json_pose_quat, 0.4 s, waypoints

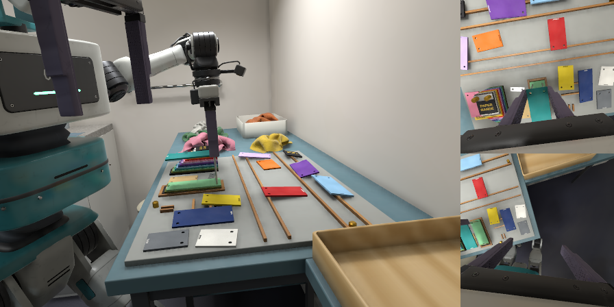R 359 -99 277, 0 0 -100, 0 -100 0, 128. L 350 253 118, 1 1 -100, 40 -91 0, 55. Base. Camera 634 -414 294, -33 91 -26, 95 32 -7
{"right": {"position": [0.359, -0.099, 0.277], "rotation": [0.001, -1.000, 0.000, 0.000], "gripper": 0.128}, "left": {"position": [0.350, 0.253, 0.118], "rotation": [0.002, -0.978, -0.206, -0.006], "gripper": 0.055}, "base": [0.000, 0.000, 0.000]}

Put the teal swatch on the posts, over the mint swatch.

{"right": {"position": [0.359, -0.100, 0.278]}, "left": {"position": [0.351, 0.253, 0.097], "rotation": [0.003, -0.979, -0.206, -0.008], "gripper": 0.047}}
